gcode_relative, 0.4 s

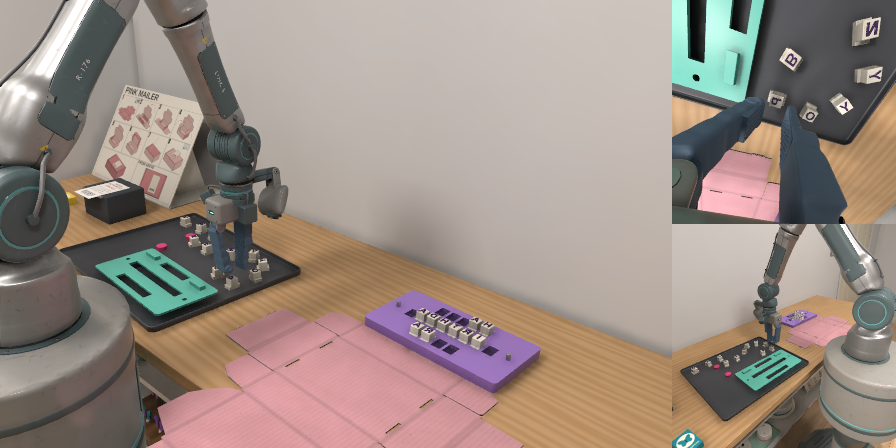R 446 141 818, -1 -1 -100, 99 15 -1, 25. Base. Camera -66 -869 1371, 55 74 -38, 81 -59 2

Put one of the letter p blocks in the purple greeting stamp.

G91 G1 X-1.2 Y0.2 Z-7.3 A0.2 B0.1 C0.0 S25.5
